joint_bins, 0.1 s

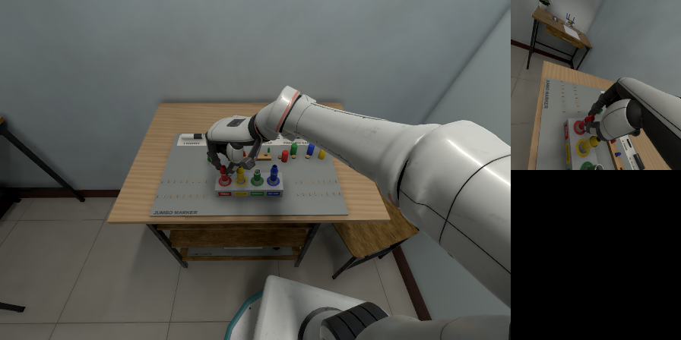R joints -33 -9 125 37 43 -81, 398 370 939, 3 14 -99, 32 94 14, 0, tips 29 48 178, 31 82 180, 8 51 102, -13 47 96, -28 48 88. Torso joints 373. Camera 14 177 1435, 61 16 -77, 26 -97 0

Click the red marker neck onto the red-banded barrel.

128 128 128 128 128 128 0 128 128 128 128 128 128 128 128 128 128 128 128 128 128 128 128
